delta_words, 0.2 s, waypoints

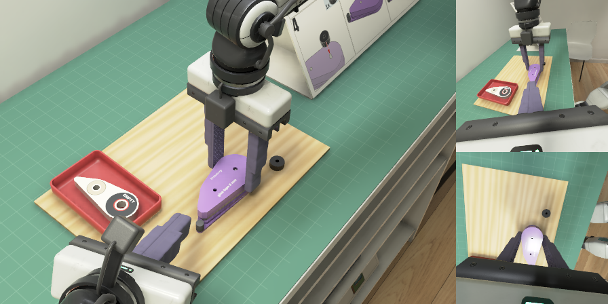R 24 617 539, 0 100 0, 77 0 -63, 55. L -43 556 395, 29 49 82, 94 0 -33, 0. Base. Camera 652, 2 73 68, 100 -3 0

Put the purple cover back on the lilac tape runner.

R down 5 tipaway 0 close 10 L away 1 tipaway 0 open 1 B500500500
